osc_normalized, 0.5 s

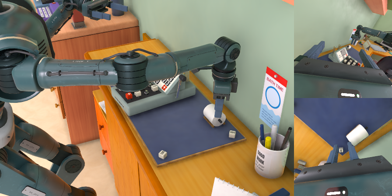R 613 -309 853, -5 2 -100, 46 89 -1, 30. L 426 172 1039, 68 -73 -7, -73 -68 7, 110. Base. Camera 127 -1144 1524, 25 80 -55, 95 -32 -4

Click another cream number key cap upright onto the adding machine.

[0.182, -0.242, -0.234, -0.119, -0.194, -0.243, 0.45, 0.000, 0.000, 0.000, 0.000, 0.000, 0.000, -1.00, 0.000, 0.000, 0.000]
